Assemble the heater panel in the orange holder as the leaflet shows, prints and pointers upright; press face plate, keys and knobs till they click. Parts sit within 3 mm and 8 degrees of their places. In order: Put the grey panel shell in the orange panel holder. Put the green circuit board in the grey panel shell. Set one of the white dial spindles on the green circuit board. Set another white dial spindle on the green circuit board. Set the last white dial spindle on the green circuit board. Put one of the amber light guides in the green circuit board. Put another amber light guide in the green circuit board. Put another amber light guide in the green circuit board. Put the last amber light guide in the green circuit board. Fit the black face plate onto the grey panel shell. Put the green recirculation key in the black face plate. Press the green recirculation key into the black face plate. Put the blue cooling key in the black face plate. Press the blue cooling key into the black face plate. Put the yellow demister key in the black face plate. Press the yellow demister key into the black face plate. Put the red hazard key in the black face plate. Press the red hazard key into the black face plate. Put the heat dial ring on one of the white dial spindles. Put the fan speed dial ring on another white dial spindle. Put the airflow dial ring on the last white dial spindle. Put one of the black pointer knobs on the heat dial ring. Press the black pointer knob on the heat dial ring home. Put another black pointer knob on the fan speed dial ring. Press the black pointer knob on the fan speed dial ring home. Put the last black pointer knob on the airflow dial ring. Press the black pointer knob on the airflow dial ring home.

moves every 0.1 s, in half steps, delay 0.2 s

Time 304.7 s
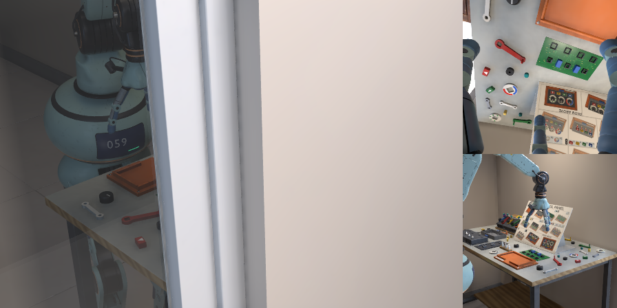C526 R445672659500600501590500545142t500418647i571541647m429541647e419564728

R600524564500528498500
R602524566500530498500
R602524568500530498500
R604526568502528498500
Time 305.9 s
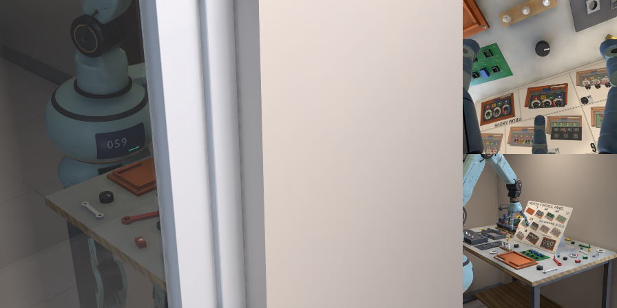C526 R509687703500600500598500483142t500418647i571541647m429541647e444571733

R604522566502528498500
R604522566500530498500
R604520566500530498500
R604520566500528498500
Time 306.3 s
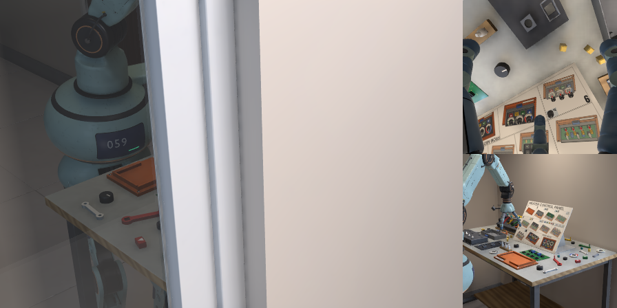C526 R531692718499600500592501461142t500418647i571541647m429541647e460580736

R604520568502528498500
R604522568502530496500
R602522566500530496500
R592522559500526498500
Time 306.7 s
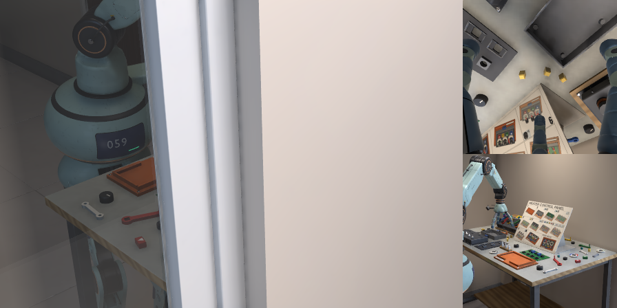C526 R554697733499600500581501442142t500418647i571541647m429541647e475593742

R578522549500520498500
R557520536500516498500
R533518521500510498500
R516512509500504498500
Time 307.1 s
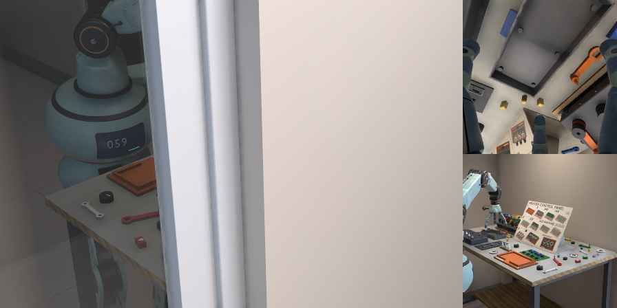C526 R572701745500600500569500428142t500418647i571541647m429541647e488611750

hold
hold
R500502500
R502512496
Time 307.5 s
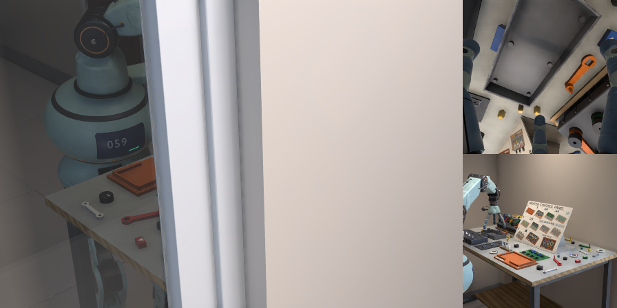C526 R575703747500600500567500426142t500418647i571541647m429541647e491618752

R502524494
R502534492
R502538494
R502534498
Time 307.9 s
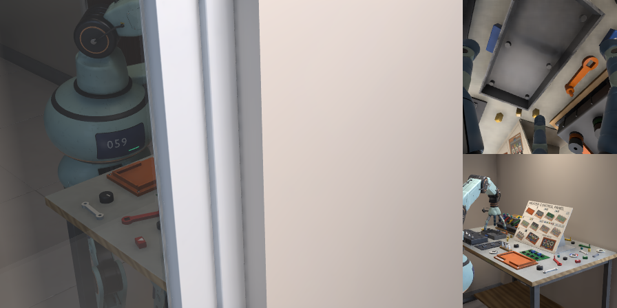C526 R575707747500600500567500426142t500418647i571541647m429541647e491620752

R502528500
R500520500
R500516500
R500510500
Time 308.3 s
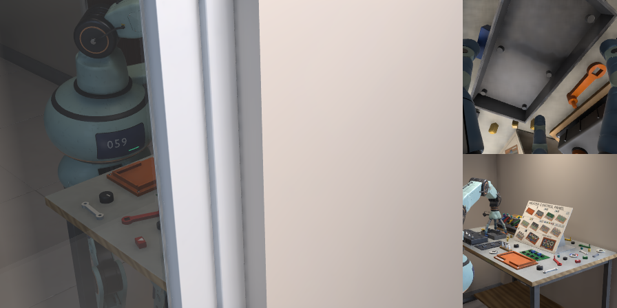C526 R576714746500600500567500426142t500418647i571541647m429541647e493624752

hold
hold
Rt500506500i495497500m505497500
Rt500512500i490494500m510494500
Rt500511500i490494500m510494500
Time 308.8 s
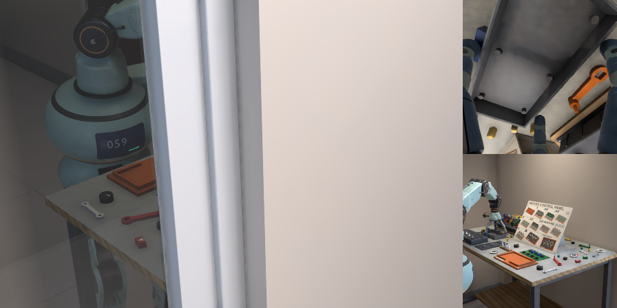C526 R576716746500600500567500426142t500418647i571541647m429541647e493626752

Rt500502501i499499501m501499501
Rt500506503i494495503m506495503
Rt500512504i487490504m513490504
Rt500514503i485489503m515489503
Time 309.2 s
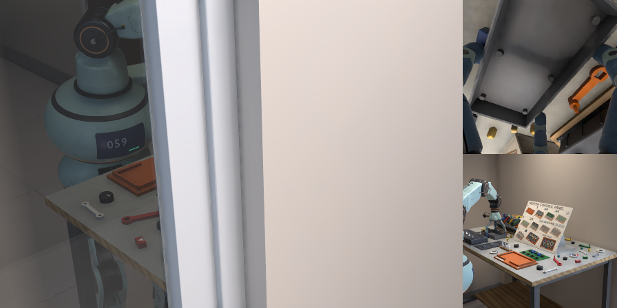C526 R576716746500600500567500426132t500424646i563538647m437537647e493625752

Rt500517502i486488502m514488502
Rt500518502i491488501m509489501
Rt500517502i493488501m507488501
Ri494487501m506487501
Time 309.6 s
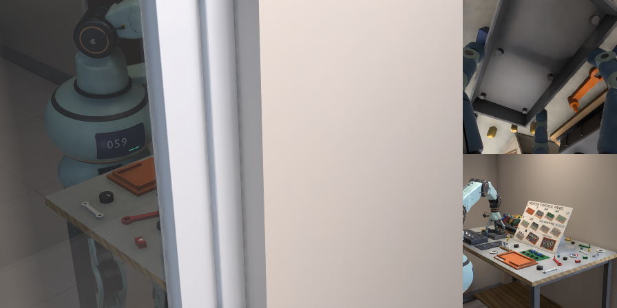C526 R576715746500600500567500426122t500425647i556536649m444536649e493625752

R500498500
R500484500i495486501m505486501
R496466498
R476444491i496486501m504487501
R453430480
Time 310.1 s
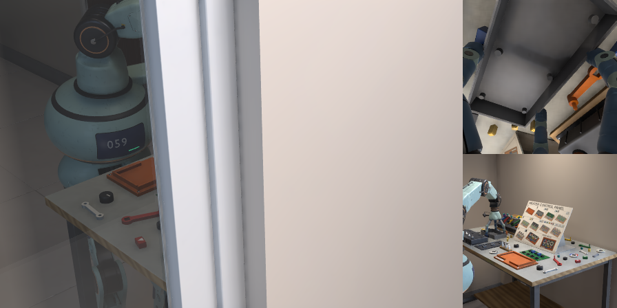C526 R576713746501600500567500426122t500424646i556535649m444534649e493625752

R423434465i497487500m503487500
R399452456t500517503i487491501m512491501
R386468452
R384478452
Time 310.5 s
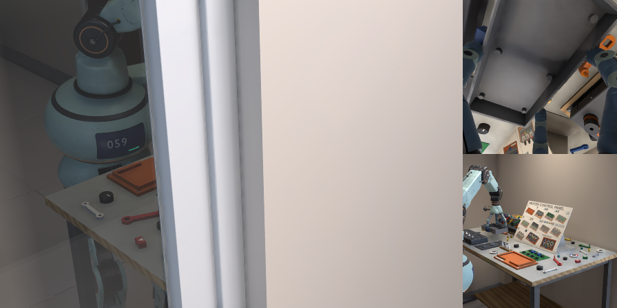C526 R563700740501600500567499426122t500423646i556534649m444534649e485606748

R384484452t500518503i493490501m508489501
R384488450
R382490448t500517503i495488501m506489501
R384492450
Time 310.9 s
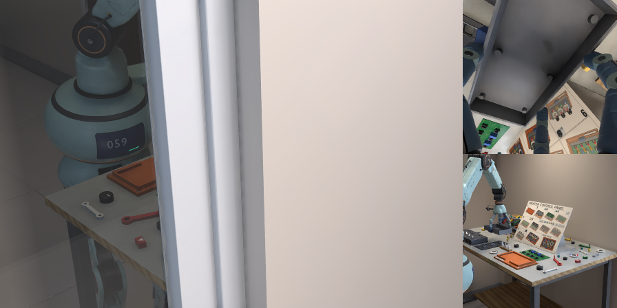C526 R538696729501600500567499426118t500424646i551535649m448535649e468585742

R384496450i492490501m508490501
R384498450
R382502450
R384504450500502502500
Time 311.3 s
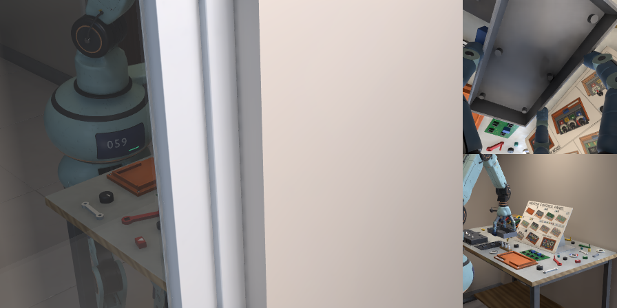C526 R512695718501600500567499426118t500424646i551535649m448535649e452574737

R384504450
R386506450
R384510448
R384514450
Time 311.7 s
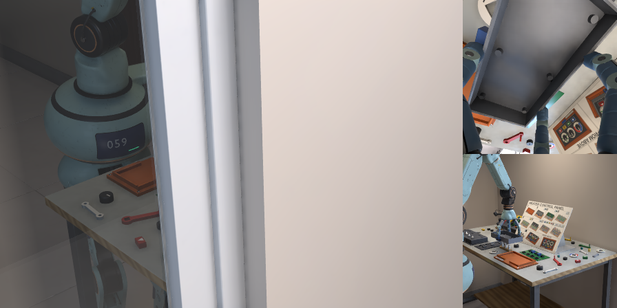C526 R487695707502600501566499425117t500424646i551535649m448535649e438567735

R386518450
R392522452
R407528459
R431534470
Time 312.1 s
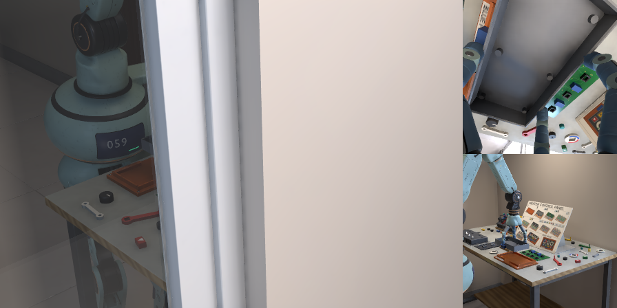C526 R462699696502600501566499425117t500424646i551535649m448535649e428565733

R459532481
R480524489
R494514496
hold
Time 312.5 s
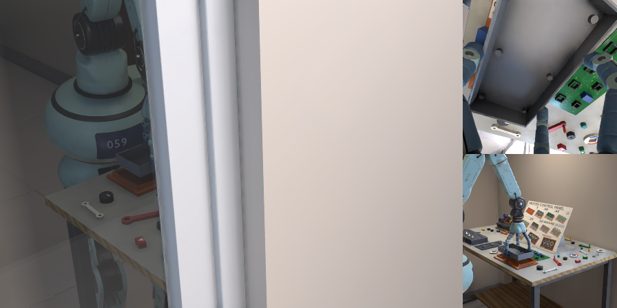C526 R449705690502600501566500425117t500424646i551535649m448535649e425566727

hold
hold
R500506500
R500514500498500498500
